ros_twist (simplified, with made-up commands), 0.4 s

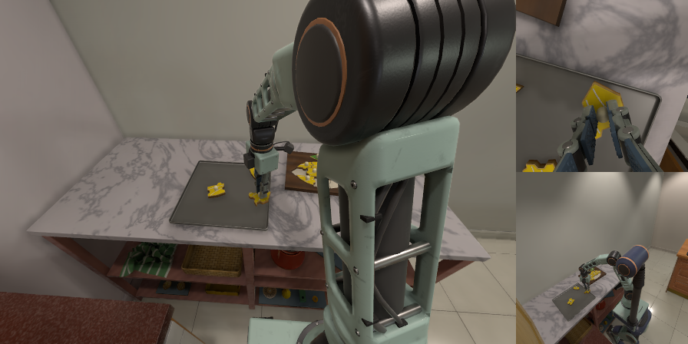R 447 157 95, 1 -1 -100, -87 -50 0, 16. Base. Camera 3 140 583, 74 5 -67, 6 -100 0

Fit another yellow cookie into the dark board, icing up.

twist: {linear: {x: 0.110, y: -0.091, z: 0.005}, angular: {x: -0.01, y: 0.01, z: 1.46}}
gripper: {position: 0.014}
cmd_vel: {linear: {x: 0.000, y: 0.000}, angular: {z: 0.000}}
